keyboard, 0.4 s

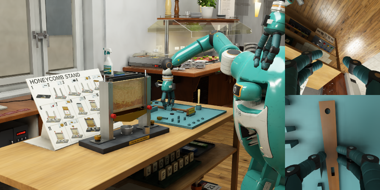R 141 457 2008, 1 100 1, 58 -2 82, 18, tips 0 -20 145, 12 15 147, -12 16 146. L 350 115 1057, -27 96 -2, -3 -3 -100, 38, tips 0 28 146, 12 -27 146, -12 -27 147. Base. Camera 480, 0 19 98, 100 0 0

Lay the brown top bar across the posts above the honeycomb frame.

R> r6 x15
